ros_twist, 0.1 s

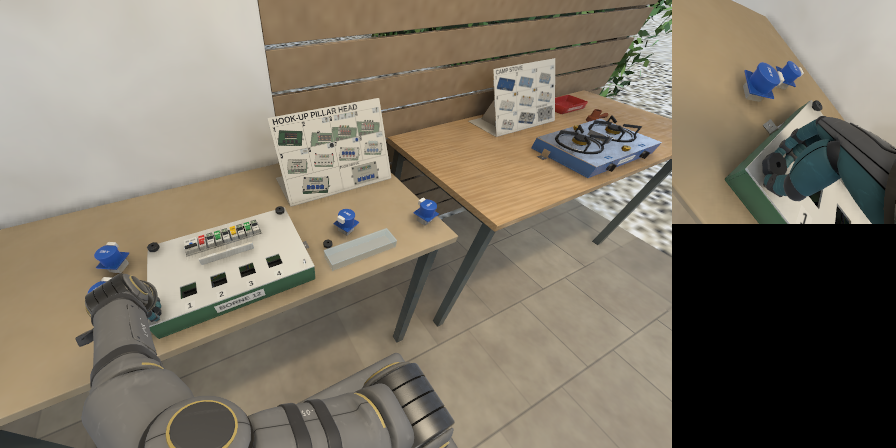R 472 360 78, -1 -1 -100, 99 13 -1, 18, tips 12 22 104, 18 55 105, 4 52 105. Base. Camera 13 125 663, 65 -30 -70, -43 -90 0

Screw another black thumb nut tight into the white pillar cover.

twist: {linear: {x: -0.003, y: -0.005, z: 0.002}, angular: {x: -0.02, y: -0.01, z: -1.19}}
gripper: {position: 0.003}
thumb: {thumb_x: 0.000, thumb_y: 0.000, thumb_z: 0.000}
index: {index_x: 0.000, index_y: 0.000, index_z: 0.000}
middle: {middle_x: -0.004, middle_y: -0.010, middle_z: -0.002}
cmd_vel: {linear: {x: 0.000, y: 0.000}, angular: {z: 0.00}}
